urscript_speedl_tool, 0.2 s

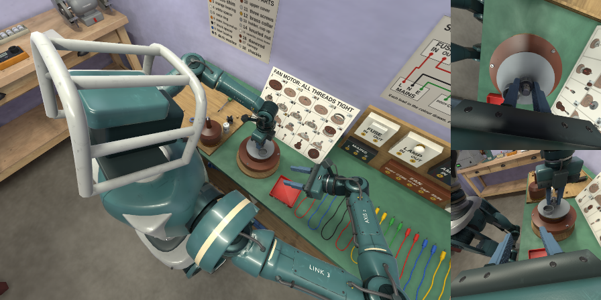R 215 716 321, -74 50 45, 52 1 85, 55. L 131 787 505, 0 100 0, 62 0 78, 26. Base. Camera 928, -3 85 52, 100 3 0

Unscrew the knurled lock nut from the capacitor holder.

speedl(in_tool([0.000, 0.000, 0.000, 0.00, 0.00, 0.00]), a=5) # right
rq_move(127) # right
speedl(in_tool([-0.002, -0.001, -0.001, 0.00, -0.01, -0.02]), a=5) # left
rq_move(218) # left
set_base([0.000, 0.000, 0.00])
